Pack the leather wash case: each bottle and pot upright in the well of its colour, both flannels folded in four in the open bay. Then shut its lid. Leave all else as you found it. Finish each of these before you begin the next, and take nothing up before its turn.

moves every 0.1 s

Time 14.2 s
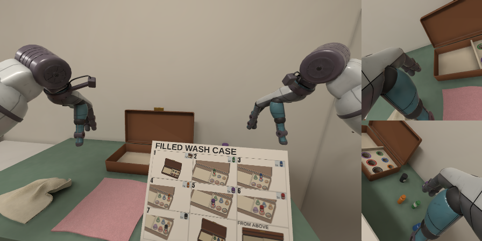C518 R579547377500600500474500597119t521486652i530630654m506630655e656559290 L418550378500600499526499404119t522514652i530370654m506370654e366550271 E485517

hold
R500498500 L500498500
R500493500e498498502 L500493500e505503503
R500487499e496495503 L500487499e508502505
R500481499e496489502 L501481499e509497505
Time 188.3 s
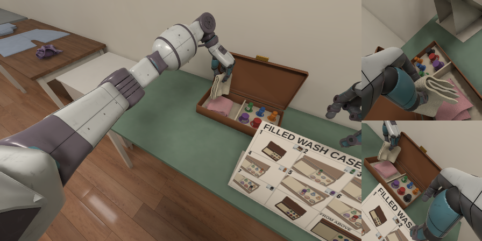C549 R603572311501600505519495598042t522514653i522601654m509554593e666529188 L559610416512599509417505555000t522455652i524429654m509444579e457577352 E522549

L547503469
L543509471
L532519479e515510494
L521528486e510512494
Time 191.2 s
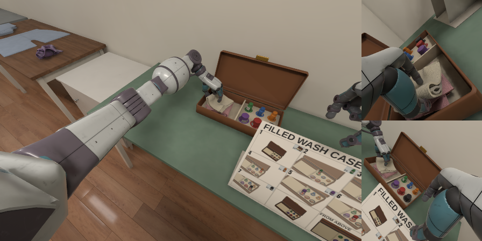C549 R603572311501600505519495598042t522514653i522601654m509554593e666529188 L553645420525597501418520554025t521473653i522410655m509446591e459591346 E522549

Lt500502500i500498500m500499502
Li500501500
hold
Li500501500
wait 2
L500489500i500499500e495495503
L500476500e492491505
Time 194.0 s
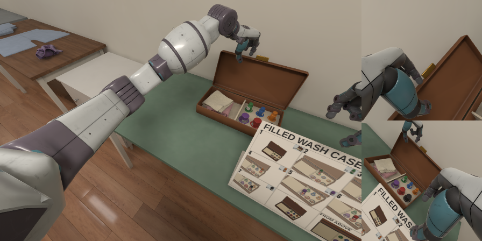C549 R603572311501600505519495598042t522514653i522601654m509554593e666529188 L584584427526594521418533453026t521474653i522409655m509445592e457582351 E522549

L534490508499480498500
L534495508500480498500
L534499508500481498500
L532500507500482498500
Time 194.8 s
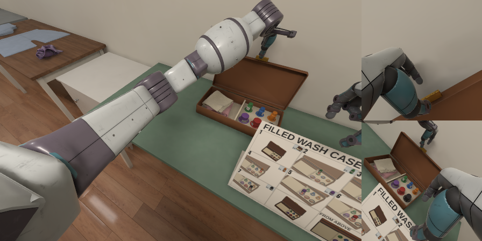C549 R603572311501600505519495598042t522514653i522601654m509554593e666529188 L605581433520594528447534422026t521474653i522409655m509445592e484577348 E522549

hold
hold
hold
L501510498
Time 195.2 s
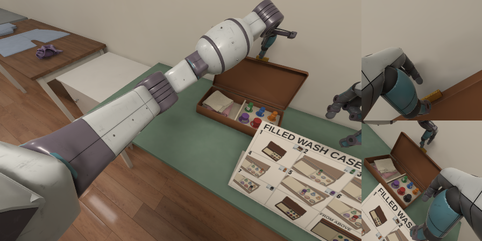C549 R603572311501600505519495598042t522514653i522601654m509554593e666529188 L605581433519594528448534422026t521474653i522409655m509445592e484577347 E522549

L501519497
L500525495
L497520494
L493512489e487512499
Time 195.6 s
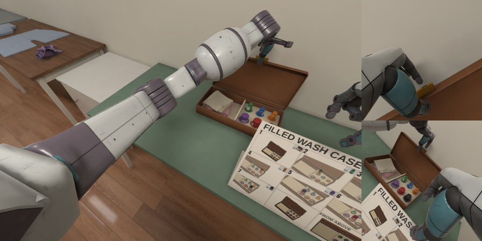C549 R603572311501600505519495598042t522514653i522601654m509554593e666529188 L605589431519594529448534422026t521474653i522409655m509445592e482582346 E522549

L489504484e484511500
L487497481i500501500e483509501
L487496479i500502500e483510500
L484497476t500501500e481511499
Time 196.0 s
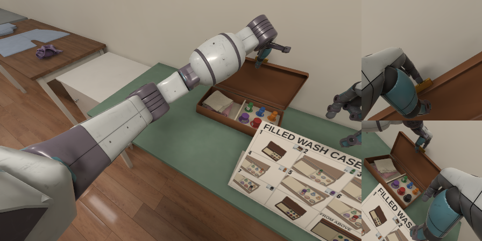C549 R603572311501600505519495598042t522514653i522601654m509554593e666529188 L600589424519594529448535422027t521474653i522408655m509445592e475586346 E522549

L482497473500500500500i500503499e479513498
L480499469501500499500e475516496
L478503466503500498500e471522494
L477506465506500496500e467527490
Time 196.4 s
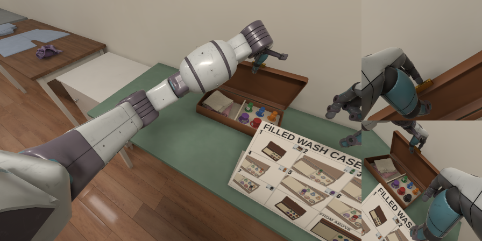C549 R603572311501600505519495598042t522514653i522601654m509554593e666529188 L592589412521593531449538423026t521474653i522410654m509445592e465593344 E522549

L477510466508500494500i500501500e465531486
L478515467511500492500e462535480
L479520468514500491500e461539474
L480523469516500490500e462542468
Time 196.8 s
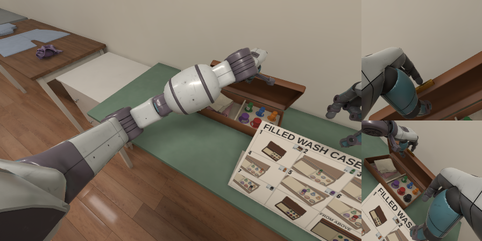C549 R603572311501600505519495598042t522514653i522601654m509554593e666529188 L584592401529586542453551428026t521475653i522411654m509445592e450607337 E522549

L481525471516500490500e464542464
L483526474515500491500i500499500e469539463
L485527477513500492500e473535463
L488530479510500494500e478530465
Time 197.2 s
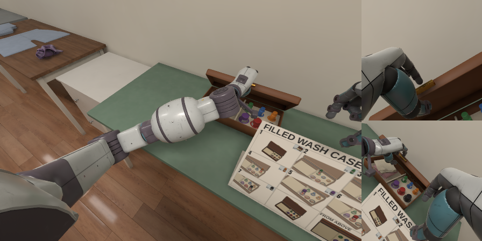C549 R603572311501600505519495598042t522514653i522601654m509554593e666529188 L577602389540569560462572443027t521475653i522410654m509445592e437623323 E522549

L488533482506500496500e482524468
L490537484e484520472
L490539486t500499500e486518474
L492539488e489516476
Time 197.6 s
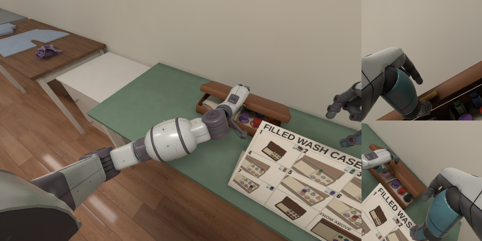C549 R603572311501600505519495598042t522514653i522601654m509554593e666529188 L572616382543564563464576446027t521475653i522410654m509445592e430631311 E522549

L494536491e492513479
L496532494e495510483
L498527496t500498500e497508486
L498522497e498506489
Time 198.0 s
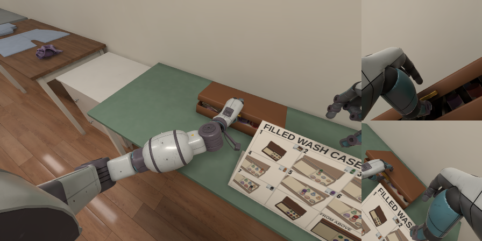C549 R603572311501600505519495598042t522514653i522601654m509554593e666529188 L570629379543564564464577446027t521475653i522410654m509445592e427636304 E522549

L499518498e499505491
L499513499e500504494
L500507500e501502497
L500503500e501501499
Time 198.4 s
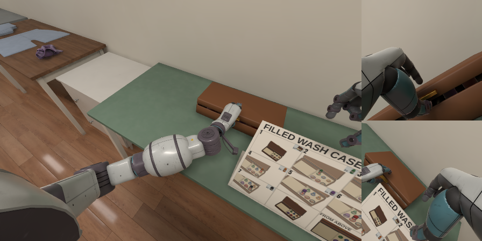C549 R603572311501600505519495598042t522514653i522601654m509554593e666529188 L570635378543564564464577446027t521475653i522410654m509445592e426637301 E522549

L500503500e500500499
L500503500e500501499
L500503500e501501499
L500504500e501501498
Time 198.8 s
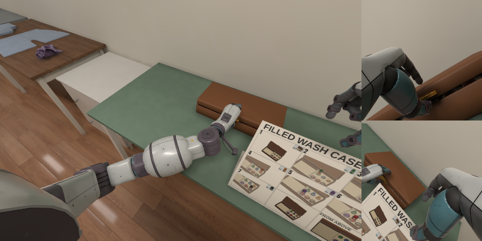C549 R603572311501600505519495598042t522514653i522601654m509554593e666529188 L570636378543564563464577446027t521475653i522410654m509445592e426638300 E522549

L500503500e501500499
L500503500e500500499
L500504500e500501499
L500503500e501501499
